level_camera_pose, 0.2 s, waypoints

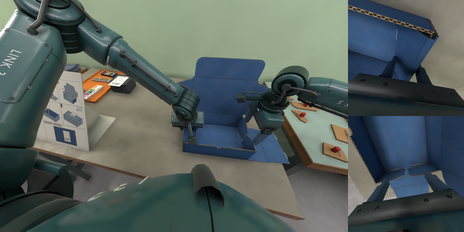R 294 357 270, 1 100 1, 13 -1 99, 94. L 64 396 312, 15 93 34, -98 11 14, 47. Base. Head 12 46. Camera 443, 0 72 70, 100 0 0
R573589318501600501513499599094 L516599328515593534402511514047 B500500500 E500500

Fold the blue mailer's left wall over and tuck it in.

R574593318501600500513500599096 L515603328507589545401501513040
